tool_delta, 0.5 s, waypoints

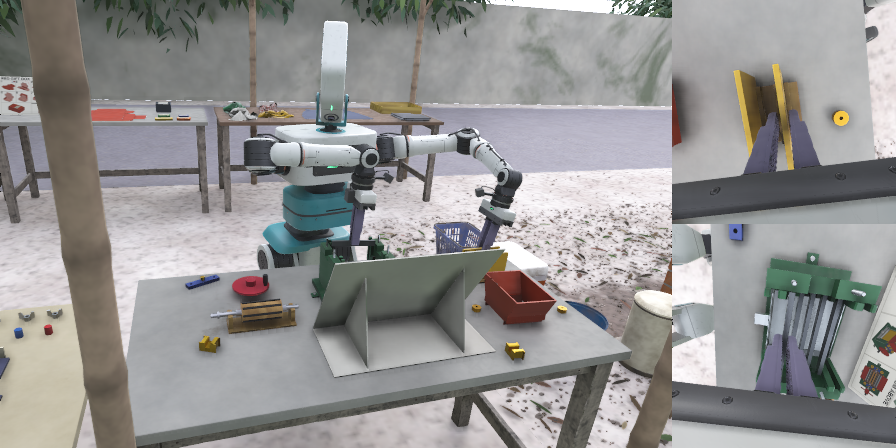R 87 590 1339, -7 100 -2, 29 0 -96, 7. L 527 670 1476, -20 98 -6, -28 0 96, 16. Base. Camera 748, 2 37 93, 100 -5 0

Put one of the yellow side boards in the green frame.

R501500507500505500493 L500500500500500500484 B500500500
